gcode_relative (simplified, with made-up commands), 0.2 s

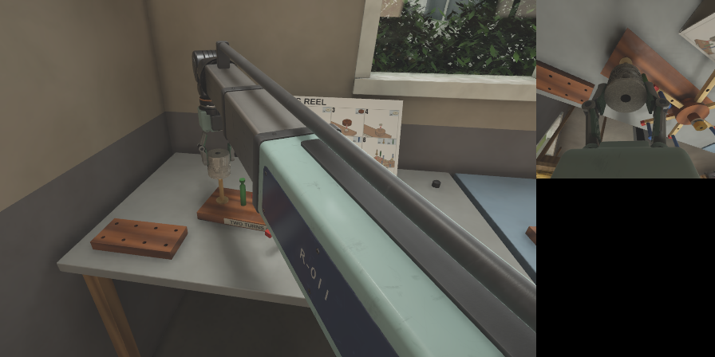R 426 -652 162, 0 0 -100, -86 -50 0, 57. Base. Camera 192 23 494, 13 -86 -49, -99 -15 0

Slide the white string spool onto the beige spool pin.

G91 G1 X-0.2 Y0.1 Z-10.7 A0.0 B0.0 C0.0 S51.6
